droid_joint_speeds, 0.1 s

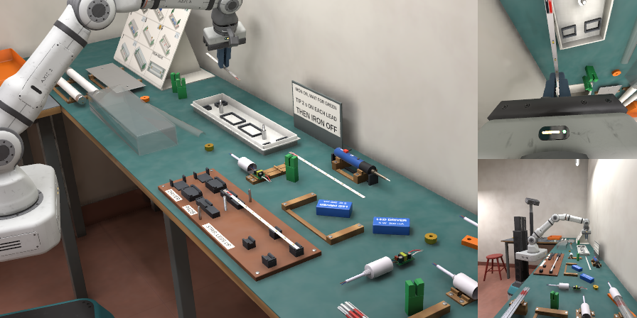R joints -17 42 62 23 73 -86, 685 285 116, -3 39 -92, -99 -13 -2, 6. Torso joints 305. Base. Camera 316 -1664 761, 18 88 -43, 97 -23 -8

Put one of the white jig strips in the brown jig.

[0.34, -0.56, 0.97, -0.02, -0.65, 0.59, 1.00, 0.000, 0.000, 0.000, 0.00]
